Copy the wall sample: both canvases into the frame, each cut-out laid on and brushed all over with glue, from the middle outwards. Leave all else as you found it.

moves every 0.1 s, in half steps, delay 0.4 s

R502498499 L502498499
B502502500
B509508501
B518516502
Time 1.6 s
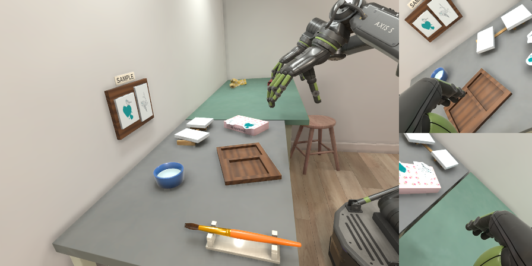C522 R594545497500600500402499519096t515488623i521606624m504606625r487607622l472604602e670524542 L560541395500600500598500481096t515512623i521394624m504394625r487393622l472396602e603523322

B527525502
B535532503
B541537503
B546540504
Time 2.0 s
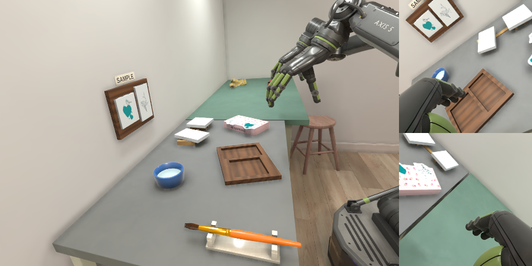C522 R592544496499600500402499518096t515488623i521606624m504606625r487607622l472604602e669524541 L558540394499600500598501481096t515512623i521394624m504394625r487393622l472396602e601523321

B548543504
B549544504
B548543504
B545541504
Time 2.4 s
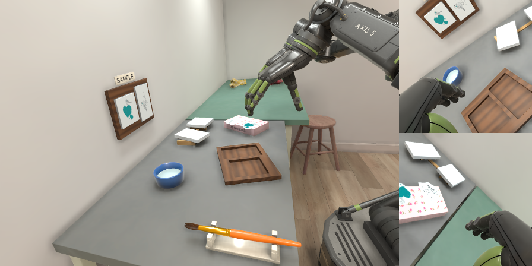C522 R573545483499600500402499517096t515488623i521606624m504606625r487607622l472604602e651524530 L539541381500600500598500482096t515512623i521394624m504394625r487393622l472396602e586523310

B540537503
B535531502
B528525502
B520517502
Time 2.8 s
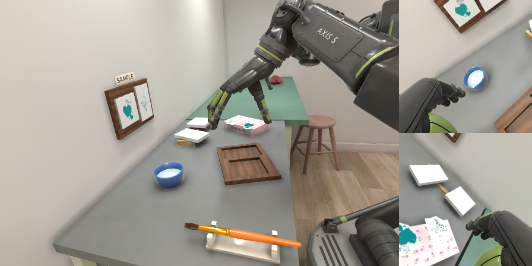C522 R547545467500600500401500516096t515488623i521606624m504606625r487607622l472604602e626524516 L515541365500600500599500483096t515512623i521394624m504394625r487393622l472396602e563523294

B510509501
hold
hold
hold
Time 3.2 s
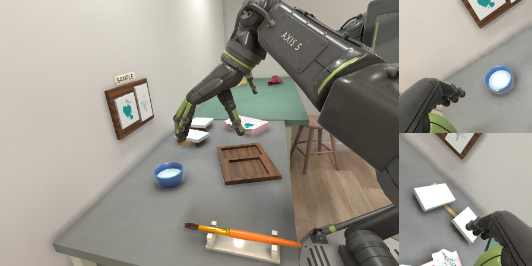C522 R531545456500600501401500516096t515488623i521606624m504606625r487607622l472604602e608524504 L500541353500600501599500484096t515512623i521394624m504394625r487393622l472396602e546523282

hold
hold
hold
hold
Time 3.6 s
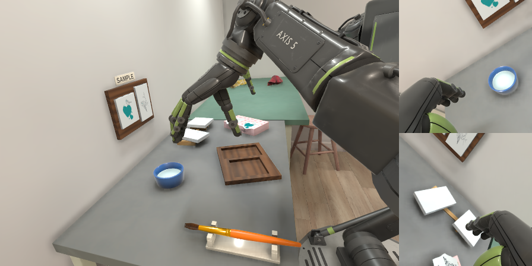C522 R530544455499600500401499516096t515488623i521606624m504606625r487607622l472604602e605524502 L499540353500600500599500484096t515512623i521394624m504394625r487393622l472396602e544523280

hold
hold
hold
hold
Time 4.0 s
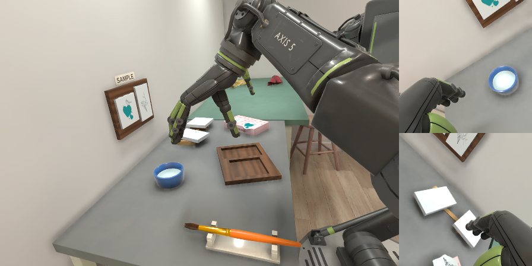C522 R530545455500600500401500515096t515488623i521606624m504606625r487607622l472604602e605524502 L498541352500600500599500484096t515512623i521394624m504394625r487393622l472396602e544523280

Ri501500500r500492501l500499501
Ri502500500m501500500r500462496l502480507
Rm502500500r502437471l505448498
Ri502500500m502500500r502447450l507438471
Rr502474452l505459452
Rl502486462
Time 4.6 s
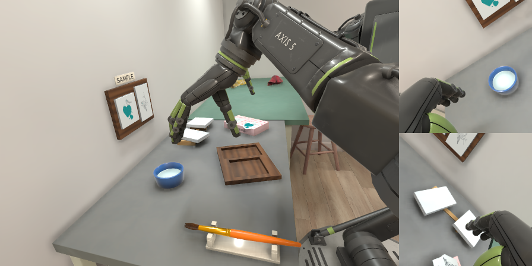C522 R530545455500600500401500516096t515488623i522605624m504606625r487601622l472603603e605524502 L499541352500600500599500484096t515512623i521394624m504394625r487393622l472396602e544523280

Rr501500491l500500483
hold
R499498498497504499500r500500498l500501497
R494498499493510500500l501500498
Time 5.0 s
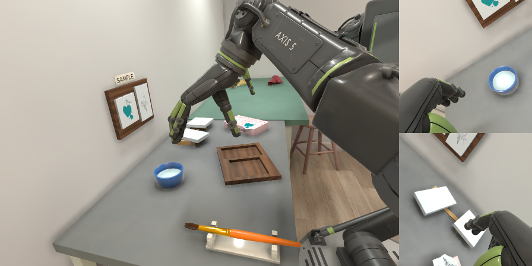C522 R530545455500600500401500516096t515488623i524605624m506606625r489540572l479538570e605524502 L499541352500600500599500484096t515512623i521394624m504394625r487393622l472396602e544523280

R488496501483520499500l501500499
R479496502473532499500
R471498503464546497500
R465498505458556495500
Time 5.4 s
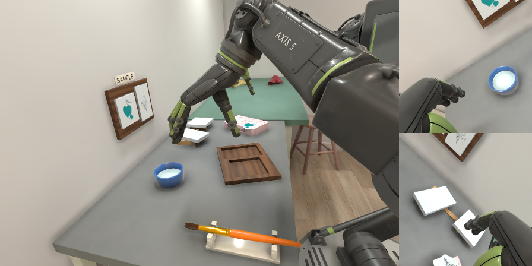C522 R529545455500600499402500518096t515488623i524605624m506606625r490540567l478539560e604524502 L499541352500600500599500484096t515512623i521394624m504394625r487393622l472396602e544523280

R461496507453560495500
R460496508453562495500
R461498510455562494500
R460498512457564493500
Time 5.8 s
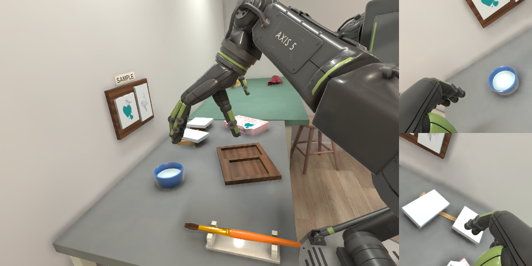C522 R524544455498597477410508543096t515488623i524605624m506606625r490540566l479539560e602526501 L499541352500600500599500484096t515512623i521394624m504394625r487393622l472396602e544523280

R461498514457564493500
R462498516457564493500
R463500517458564492500e476522478
R463500520459566489500e474522476
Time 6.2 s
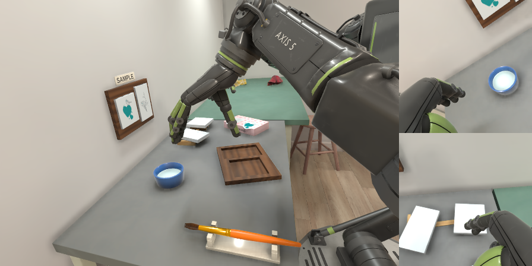C522 R515544456485584448438532571096t515488623i524605624m506606625r490540566l479539560e597530498 L499541353500600500599500484096t515512623i521394624m504394625r487393622l472396602e544523280

R466502521459566489500e474520476
R468502524461566488500
R471506524461566488500
R472506523462566487500
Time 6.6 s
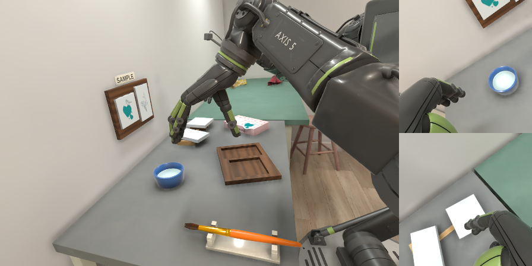C522 R505543459461567436477560577096t515488623i524605624m506606625r490540566l479539560e593534494 L499541353500600500599500484096t515512623i521394624m504394625r487393622l472396602e544523280

R475510524461566485500
R478508524462566482500
R481512522462566482500
R483512521463566481500e482496488
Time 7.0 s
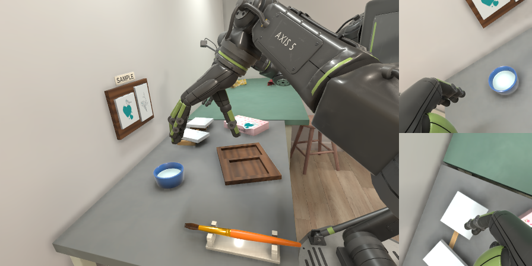C522 R497544465437553443518581556096t515488623i524605624m506606625r490540566l479539560e587537489 L499541352500600500599500484096t515512623i521394624m504394625r487393622l472396602e544523280

R486514522465566480500e481494489
R487514521465566480500
R491516516466566477500
R493514514466566477500
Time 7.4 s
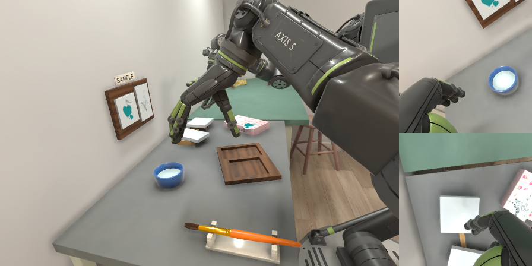C522 R491547471420549464547587515096t515488623i524605624m506606625r490540566l479539560e583539485 L499541352500600500599500484096t515512623i521394624m504394625r487393622l472396602e544523280

R496516512466566475500
R498516511466566475500
R500514507468566473500
R501512504467566472500
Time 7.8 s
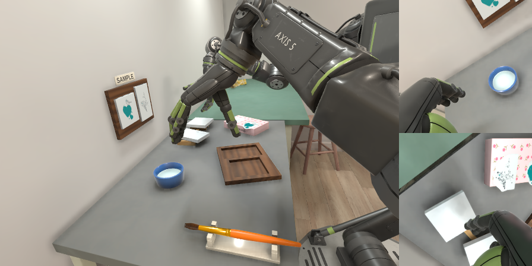C522 R488551476418556490556576467096t515488623i524605624m506606625r490540566l479539560e578538482 L499541352500600500599500484096t515512623i521394624m504394625r487393622l472396602e544523280

R501510502467564472500
R503508501468564471500e476492478
R505508497469564468500
R504506492468562466500
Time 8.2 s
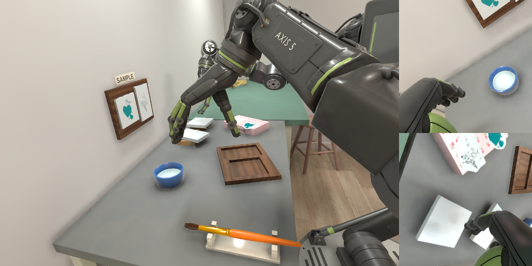C522 R488555479432572512542552425096t515488623i524605624m506606625r490540566l479539560e574538478 L499541352500600500599500484096t515512623i521394624m504394625r487393622l472396602e544523280

R503506491468562466500
R502508489469562465500
R502510489471558467500
R502510489476552471500
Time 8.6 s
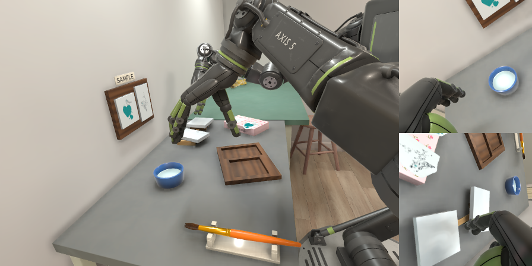C522 R489559479458589518509524403096t515488623i524605624m506606625r490540566l479539560e569536474 L499541352500600500599500484096t515512623i521394624m504394625r487393622l472396602e544523280

R503510491482540476500
R503506493487526484500
R502502496493514493500
R502498499496506498500
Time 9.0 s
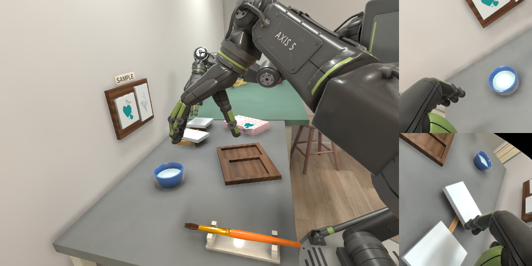C522 R491561477489599508469504405096t515488623i524605624m506606625r490540566l479539560e566533471 L499541352500600500599500484096t515512623i521394624m504394625r487393622l472396602e544523280

R502498499
hold
hold
hold
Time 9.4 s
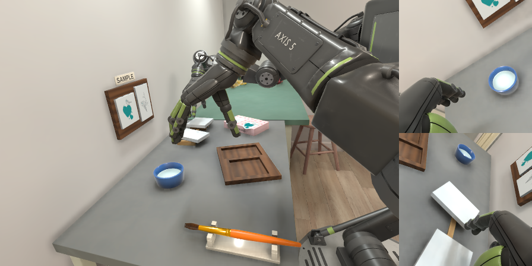C522 R491563475500600500454500411096t515488623i524605624m506606625r490540566l479539560e565533470 L499541352500600500599500484096t515512623i521394624m504394625r487393622l472396602e544523280

hold
R503496498
hold
R504496499
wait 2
R502508499
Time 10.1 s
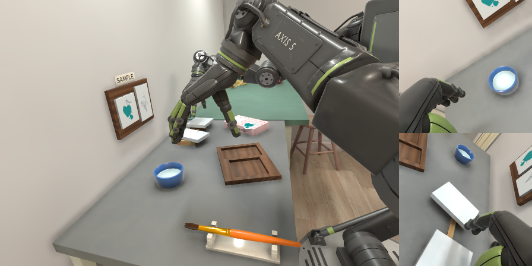C522 R491563475500600500453500411096t515488623i524605624m506606625r490540566l479539560e565533470 L499541352500600500599500484096t515512623i521394624m504394625r487393622l472396602e544523280

R502518499502498499500
R502534496
R502542496500498500500
R503540498
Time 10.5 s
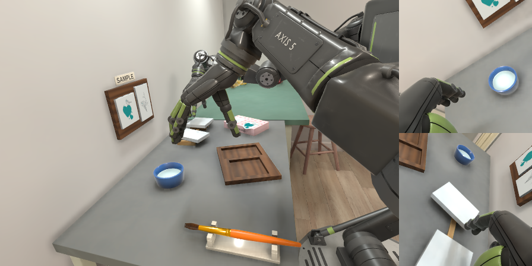C522 R492563475500600500453500412096t515488623i524605624m506606625r490540566l479539560e566533470 L499541352500600500599500484096t515512623i521394624m504394625r487393622l472396602e544523280

R502528499
R503520498
R502512499
hold
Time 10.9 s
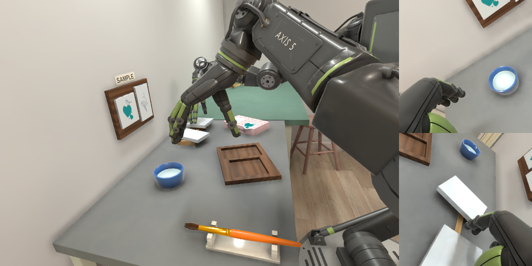C522 R492571475501600500455500411096t515488623i524605624m506606625r490540566l479539560e566535470 L499541352500600500599500484096t515512623i521394624m504394625r487393622l472396602e544523280

R502498499
hold
hold
Rt500505501i500492501m500495500
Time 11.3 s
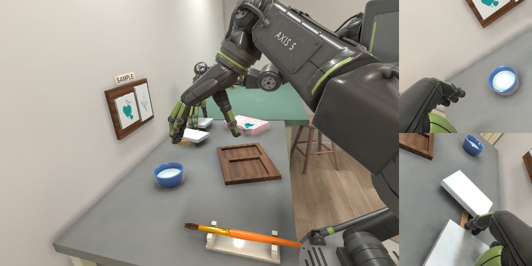C522 R492575475501600500455500411096t515488623i524605624m506606625r490540566l479539560e567537469 L499541352500600500599500484096t515512623i521394624m504394625r487393622l472396602e544523280

hold
Rt500504501i500493500m500495500
Rt500507500i500495500m500495500
Ri500495500m500495500
Rt500501500i500499500m500495500
Rm500495500
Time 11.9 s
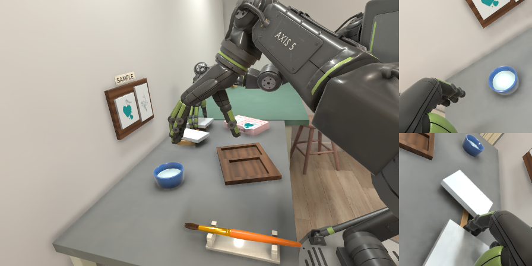C522 R492575475500600500455500411094t515492624i524599625m506603625r490540566l479539560e567537469 L499541352500600500599500484096t515512623i521394624m504394625r487393622l472396602e544523280

Rt500506501i500497501m500499500
Rt500513502i499495501m500499500r500500499l500501499
Rt500517502i499493501m500497500r500500497l500500497
R502492499t500516501i499491501m500494500l501500497
